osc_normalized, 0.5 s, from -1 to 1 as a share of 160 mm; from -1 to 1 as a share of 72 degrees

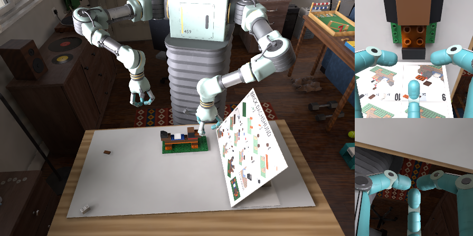R 420 -183 202, 0 0 -100, 5 -100 0, 10, tips 0 -13 133, 11 7 133, -11 7 133. L 429 128 116, 0 0 -100, -65 -76 0, 48, tips 0 32 133, 27 -16 133, -27 -16 133. Base. Camera 1180 269 906, -68 -26 -68, -30 95 -5

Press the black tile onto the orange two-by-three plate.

[0.000, 0.000, 0.000, 0.000, 0.000, 0.000, 0.86, 0.000, 0.000, 0.000, 0.000, 0.000, 0.000, 0.000, 0.000, 0.000, 0.019, -0.055, -0.002, 0.000, 0.000, 0.000, 0.80, 0.000, -0.098, -0.006, -0.089, 0.056, 0.001, 0.087, 0.044, -0.004, 0.000, 0.000, 0.000]
